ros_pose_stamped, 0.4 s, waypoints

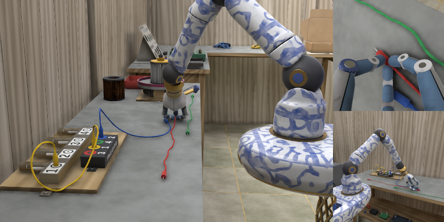R 433 -372 13, -1 -63 -77, 1 77 -63, 7, tips 0 -15 145, 9 4 143, -9 4 143. Base. Camera 353 1152 441, 7 -96 -26, -100 -8 0
pose: {position: {x: 0.4327, y: -0.3717, z: 0.0130}, orientation: {x: -0.004, y: -0.942, z: 0.336, w: 0.002}}
gripper: {position: 0.0073}
thumb: {thumb_x: 0.0000, thumb_y: -0.0148, thumb_z: 0.1450}
index: {index_x: 0.0094, index_y: 0.0036, index_z: 0.1435}
middle: {middle_x: -0.0094, middle_y: 0.0039, middle_z: 0.1432}
base: {forward: 0.0000, left: 0.0000, turn_left: 0.000}

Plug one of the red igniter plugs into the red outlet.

pose: {position: {x: 0.4327, y: -0.3713, z: 0.0104}, orientation: {x: -0.003, y: -0.907, z: 0.420, w: 0.003}}
gripper: {position: 0.0041}
thumb: {thumb_x: 0.0000, thumb_y: -0.0115, thumb_z: 0.1438}
index: {index_x: 0.0077, index_y: 0.0045, index_z: 0.1432}
middle: {middle_x: -0.0077, middle_y: 0.0049, middle_z: 0.1432}
base: {forward: -0.0001, left: 0.0000, turn_left: 0.000}
